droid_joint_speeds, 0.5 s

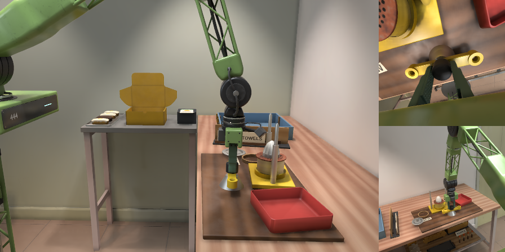R joints 3 55 107 1 18 1, 834 -45 886, 0 0 -100, -8 -100 0, 37. Torso joints 816. Base. Camera 734 -918 1237, -4 97 -24, 100 4 0

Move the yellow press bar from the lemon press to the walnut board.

[0.00, 0.00, 0.00, 0.00, -0.01, 0.00, 0.50, -0.001, 0.000, 0.000, 0.000]
